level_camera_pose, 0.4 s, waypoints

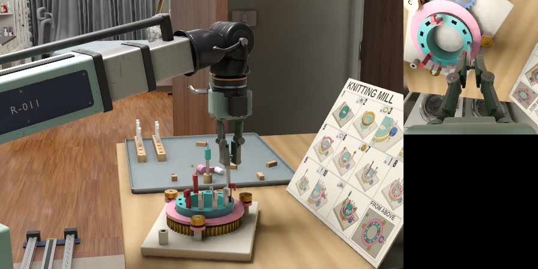R 52 329 1126, 0 100 0, 93 0 36, 12. Base. Camera 479, 0 24 97, 100 1 0
R513582532500600500593500536012 B500500500

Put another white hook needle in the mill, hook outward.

R513585532500600500593500536000
